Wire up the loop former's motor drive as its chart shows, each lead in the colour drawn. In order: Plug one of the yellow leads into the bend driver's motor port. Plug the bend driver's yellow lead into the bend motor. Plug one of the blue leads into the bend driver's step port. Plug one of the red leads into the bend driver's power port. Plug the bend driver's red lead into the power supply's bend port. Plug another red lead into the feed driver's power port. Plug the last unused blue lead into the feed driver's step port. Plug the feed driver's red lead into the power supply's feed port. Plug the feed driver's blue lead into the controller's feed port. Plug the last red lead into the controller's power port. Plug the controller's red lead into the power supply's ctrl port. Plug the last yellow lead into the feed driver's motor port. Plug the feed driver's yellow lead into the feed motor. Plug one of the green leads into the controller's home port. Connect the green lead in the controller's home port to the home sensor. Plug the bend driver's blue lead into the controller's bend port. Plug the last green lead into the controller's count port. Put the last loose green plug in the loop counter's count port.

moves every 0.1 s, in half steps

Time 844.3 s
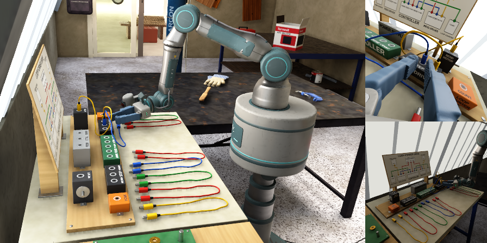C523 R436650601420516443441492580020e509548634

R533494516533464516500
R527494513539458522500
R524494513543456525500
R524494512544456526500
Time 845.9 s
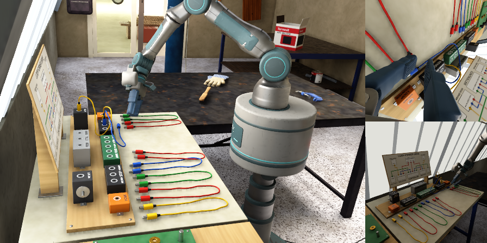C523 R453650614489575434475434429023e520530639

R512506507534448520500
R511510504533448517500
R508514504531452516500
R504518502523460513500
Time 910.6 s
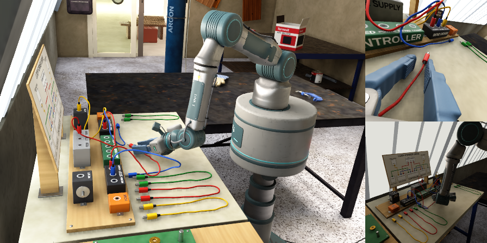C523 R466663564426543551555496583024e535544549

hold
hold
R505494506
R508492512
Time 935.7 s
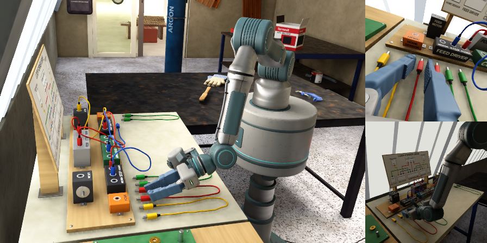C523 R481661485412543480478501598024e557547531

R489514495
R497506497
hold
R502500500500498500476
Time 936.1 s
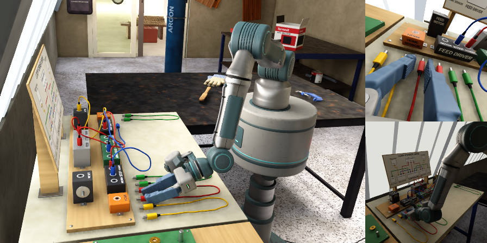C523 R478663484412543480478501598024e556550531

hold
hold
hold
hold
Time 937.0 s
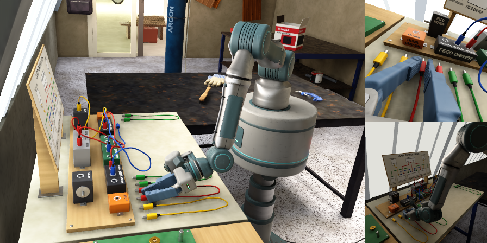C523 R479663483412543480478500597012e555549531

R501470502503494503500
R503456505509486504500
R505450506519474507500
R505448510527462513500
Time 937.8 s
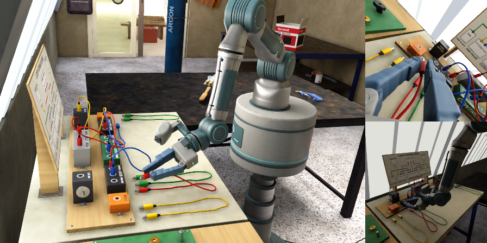C523 R479646487420539455442467574012e550531545

R485444543531446527500
R482444550530446530500
R476444557527448535500
R471446562525450538500
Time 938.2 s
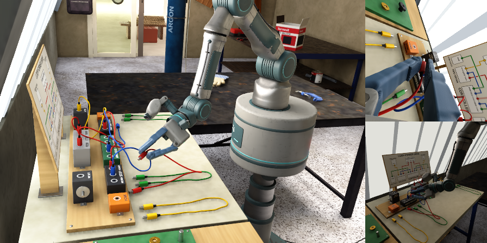C523 R474633498436536432431435531012e542521563

R468448565524450541500
R466452566523452541500
R465456567524454543500
R464460566522454546500
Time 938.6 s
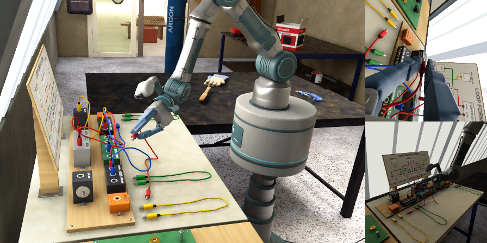C523 R467623512452533419451413494012e535516582

R464466564522456547500
R464472562523456547500
R467476557526456547500
R470480552525456548500
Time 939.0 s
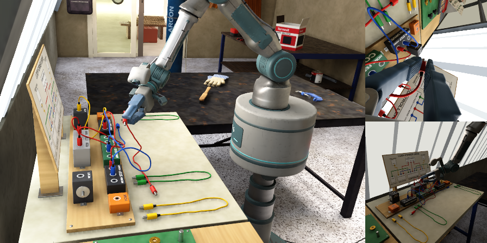C523 R459618526469535412491406466012e530516596

R473486550526456546500
R473492548528458545500
R475496544527456544500
R476498540529456544500
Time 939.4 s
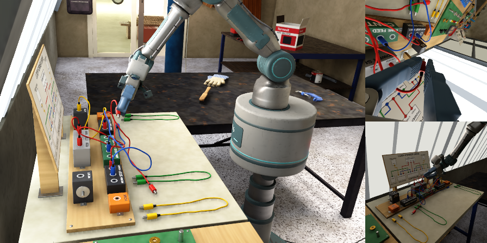C523 R453616536484545412536419453011e527517603

R479502535530456543500
R481506533530454541500
R480510532531454538500
R481512529532454536500
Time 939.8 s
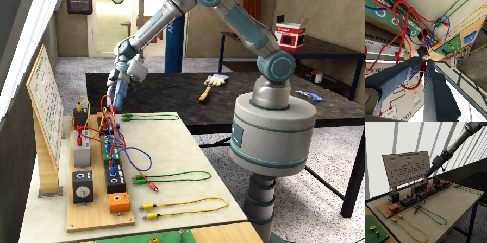C523 R448618544497561421573448457011e525520604

R483516523534452536500
R486520519533450535500
R487524519534452532500
R488528516532454528500
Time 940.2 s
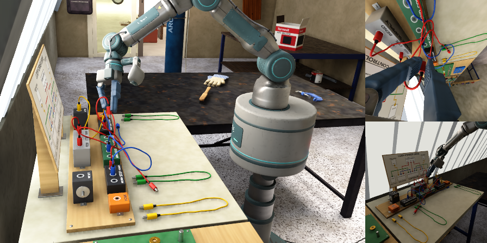C523 R444623548505579439595478479011e522524601

R491534510528458523500
R496542507523466517500
R499546504516478512500
R500544504508488508500
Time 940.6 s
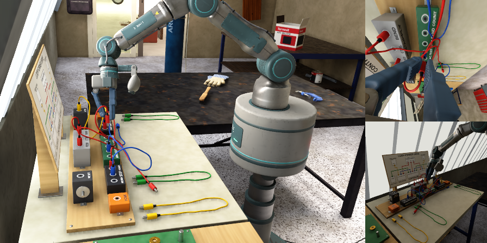C523 R442632550507589455600493502011e519529596

R504532502
R504518502
R502506500
hold
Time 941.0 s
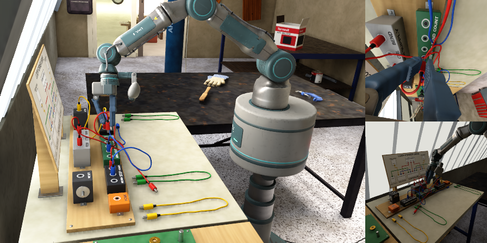C523 R442637550507590457600494504011e518531595

hold
hold
hold
hold
R498502504500484500500
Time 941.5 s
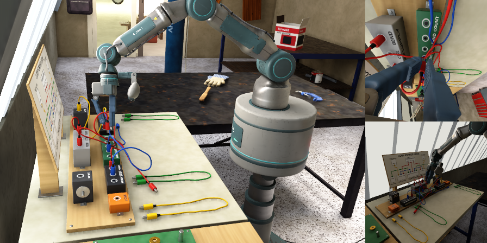C523 R442637550508590457600494506011e518531595

R492508506500470502500
R488512505500464502500
R489510505500464502500
R489508504500464502500
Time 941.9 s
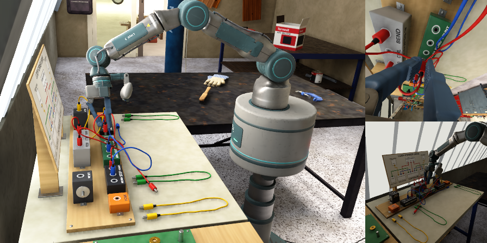C523 R439640551518590461594495532011e513540595

R488510505500464500500
R488510504500464500500
R490512502499466502500
R497516501499478502500
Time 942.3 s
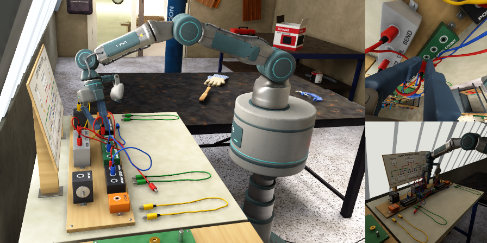C523 R436643551527590467583496556011e508553593

R502520501
R504522501
R507522500
R515516495
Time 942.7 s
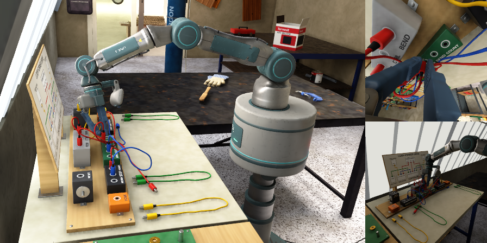C523 R437648551528590467582495557011e506557592

R522506493
R527498492
R529496493
R529496493
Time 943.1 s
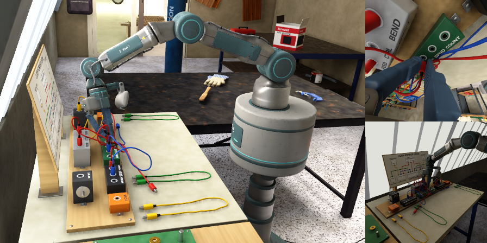C523 R442649549527590467582496556011e509551591

R524498492
R503496499
R484494506
R483496508
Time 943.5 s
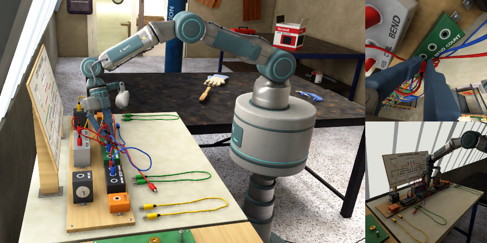C523 R441648549528590467582495557011e509551591

hold
hold
hold
hold
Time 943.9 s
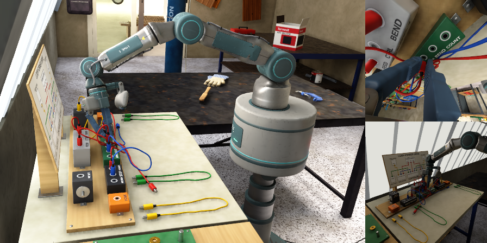C523 R441649549527590467582496556011e508552591

R499496504
R498498506497500501500
R501502503
R506504499
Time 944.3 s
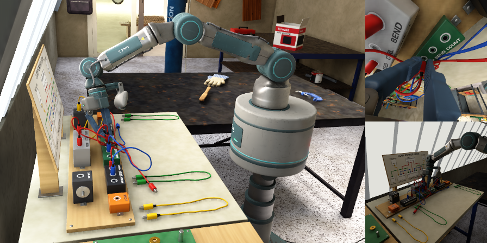C523 R441649549527590466582496557011e508552591

R507504497
R507504497
R504506501
R502508501
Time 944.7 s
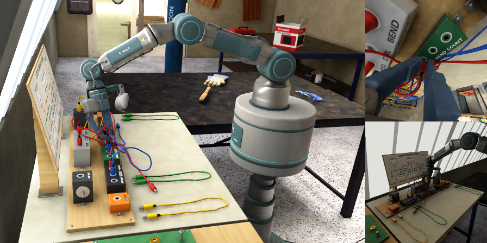C523 R441651549527590466582496557011e508553591

hold
R502502501
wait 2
R502506501
R502514501
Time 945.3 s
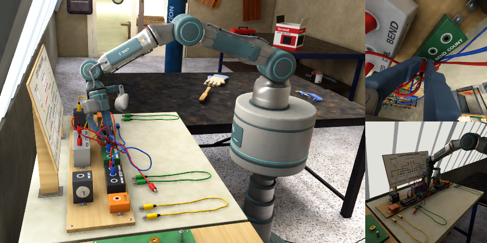C523 R441651549528590466582496557011e508554591

R502516501
R502514501
R502516501
R502516501
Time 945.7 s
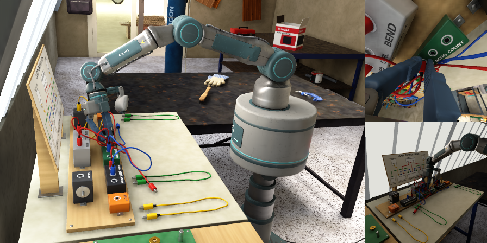C523 R441653549528590465582497557011e507555591

hold
hold
R502502501
R502498501
R502494501
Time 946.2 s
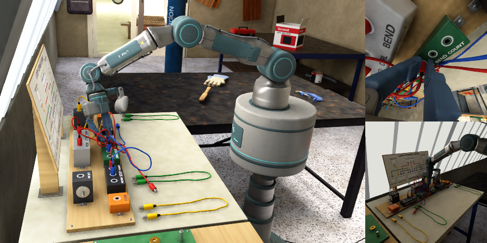C523 R441653549528590466582496557011e507555591

hold
hold
R501496503500500500510
R501498503500500500509
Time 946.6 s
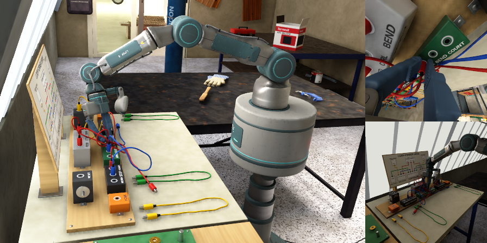C523 R441653549528590466582496557012e507555591

hold
hold
hold
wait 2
R502490504
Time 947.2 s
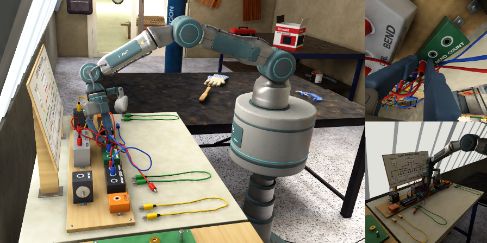C523 R441653549528590466582496557021e507555591

R503476507
R499448512
R495426516498502499500
R492416516494508498500
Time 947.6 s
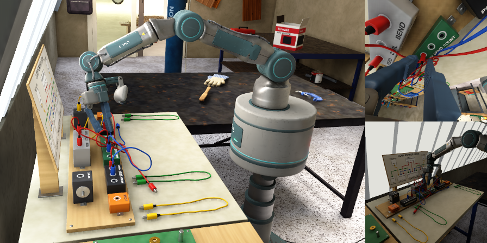C523 R440641551527590465583496555021e509550593

R494418513486514496503
R501430506475524491500
R505446499465534489500
R511460492460544486500
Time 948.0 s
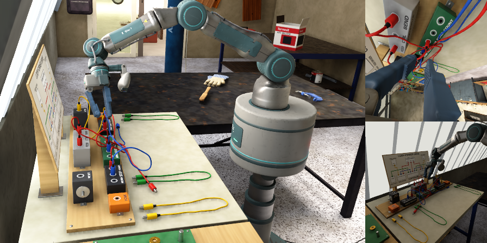C523 R440628552523578442593500537024e511541600

R513466491457552483500
R515470488460556482500
R515472487464556480500
R519474484466556477500
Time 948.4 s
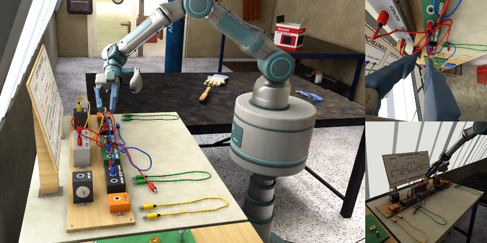C523 R443622549503556417600491497024e517530607

R519478481470558476500
R520480480475558478500
R522482477479558477500
R527486476483560475500
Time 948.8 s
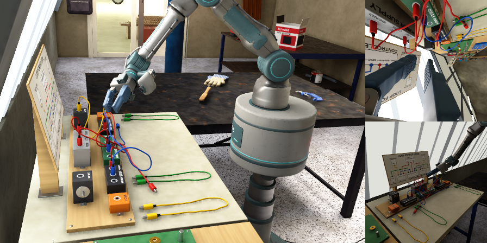C523 R447619545473542414586470458024e524520607

R529490474486560473500
R530494473490558475500
R532496470493554475500
R536500467494552475500
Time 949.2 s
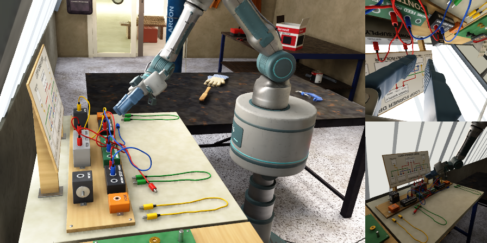C523 R453618538447544428554452431024e536510599

R535502467495550476500
R538506467494548476500
R537508465494546475500
R538510465493544473500
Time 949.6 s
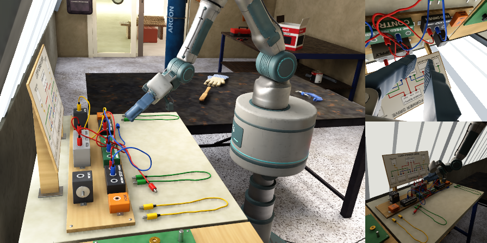C523 R461620530434553447516441421024e546505587

R540514464489544470500
R538516463486544469500
R538518461486544467500
R540524459485540462500
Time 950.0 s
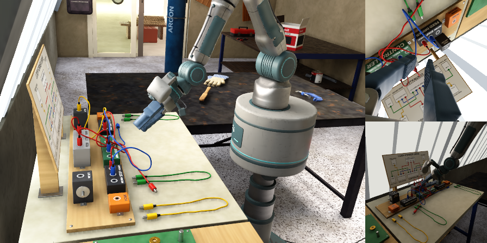C523 R469624522433564462480435427024e554503578

R545530453484536459500
R548544445486526454500
R551556435488514450500
R547568434490502446500
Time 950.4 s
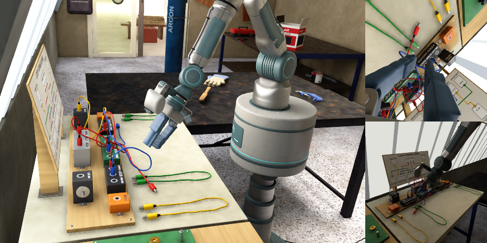C523 R480636507455582465442443441024e554507570

R538574439488496445500
R521566454487500449500
R509550470485506458500
R504532487488510472500
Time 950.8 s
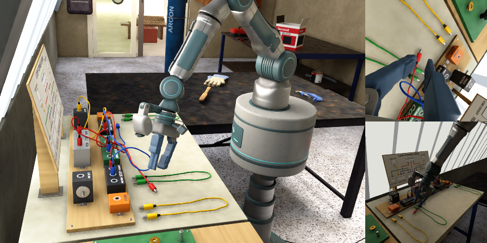C523 R484650498484589458424461447024e544518565

R500516497491508486500
R499504502494504495500
hold
R500496503500500500500
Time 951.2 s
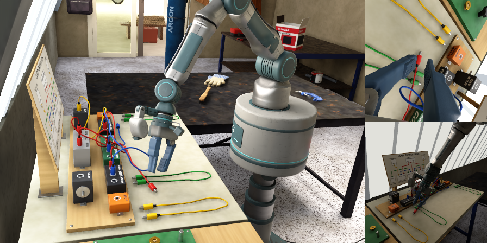C523 R484651497486588455421463451024e541521564

R502498504
hold
R502502504497498497500
R500518503486492486500
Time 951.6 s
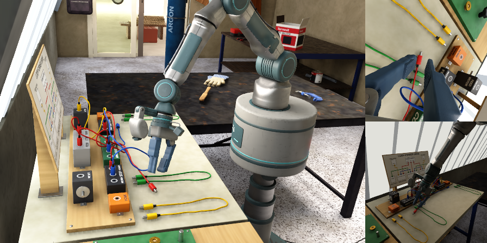C523 R484652498489588454421464450024e540521565

R498536499473486476500
R498542493471486475500
R499536489475488480500
R505526486486494489500
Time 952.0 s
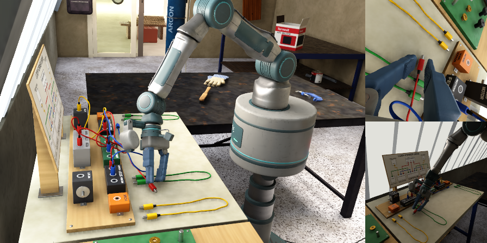C523 R484661495507578438420467449024e529533566

R506520486496498496494
R507512490
R506510494
R504506499
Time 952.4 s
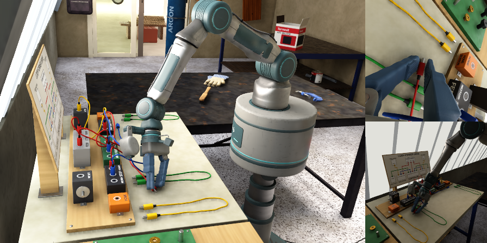C523 R485664493508578438420468449017e527537565

R504504499500500500483
hold
hold
hold
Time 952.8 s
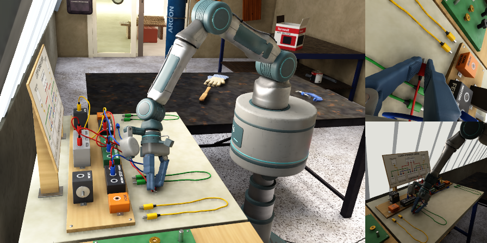C523 R485664493508578438420468449012e527538564

hold
hold
hold
hold
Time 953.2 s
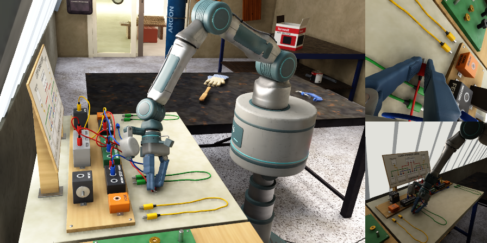C523 R485664493508578438420468449011e527538564

R514488509500506500500
R525478517500514500500
R534478525500520500500
R538486532500522500500
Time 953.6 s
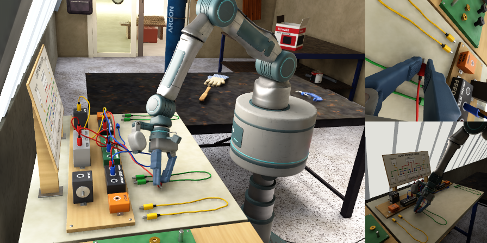C523 R490662496501578437415468458011e531531565

R538492539500526500500
R536496545500528500500
R533496551500530500500
R527496556500532500500
